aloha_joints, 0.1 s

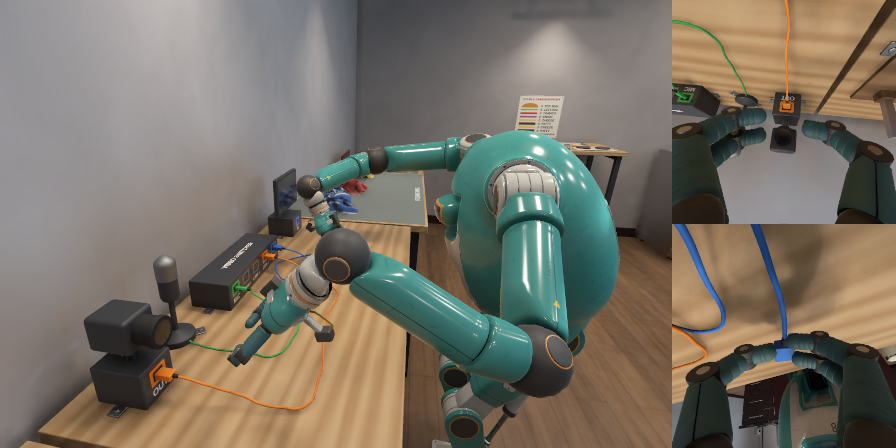R joints 98 34 -77 72 -69 93 -10, 452 -27 43, -46 8 -88, -34 -93 10, 12, tips 0 -16 130, 12 10 129, -12 15 132. L joints 17 61 34 102 -111 79 89, 504 539 147, 67 -9 -73, 5 100 -7, 35, tips 0 26 129, 12 -25 130, -12 -26 131. Torso joints 431. Base. Camera 269 982 518, 19 -92 -34, -98 -20 0
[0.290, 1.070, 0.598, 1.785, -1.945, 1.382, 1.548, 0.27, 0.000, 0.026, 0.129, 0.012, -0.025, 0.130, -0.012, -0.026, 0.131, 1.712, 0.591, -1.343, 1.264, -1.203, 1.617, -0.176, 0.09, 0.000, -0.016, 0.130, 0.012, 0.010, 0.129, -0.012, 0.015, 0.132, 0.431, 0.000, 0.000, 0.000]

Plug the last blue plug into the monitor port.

[0.289, 1.068, 0.597, 1.785, -1.947, 1.382, 1.547, 0.28, 0.000, 0.027, 0.129, 0.012, -0.025, 0.130, -0.012, -0.025, 0.131, 1.710, 0.697, -1.332, 1.357, -1.143, 1.537, 0.022, 0.00, 0.000, 0.003, 0.117, 0.012, -0.001, 0.122, -0.012, -0.005, 0.121, 0.431, 0.000, 0.000, 0.000]
